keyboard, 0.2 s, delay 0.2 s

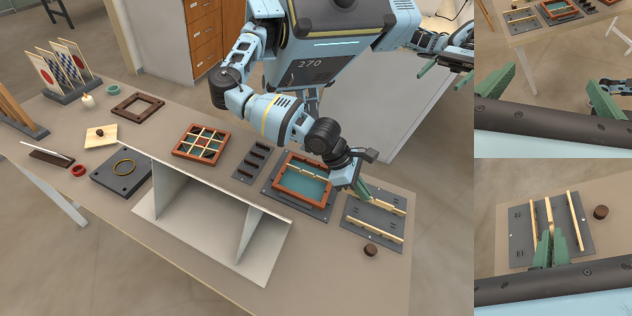R 348 538 348, 65 67 -36, -48 0 -87, 5. L 686 425 732, -71 52 -49, -47 17 87, 110. Base. Camera 623, 1 75 66, 100 -1 0

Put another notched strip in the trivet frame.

R> a38 w21 x5
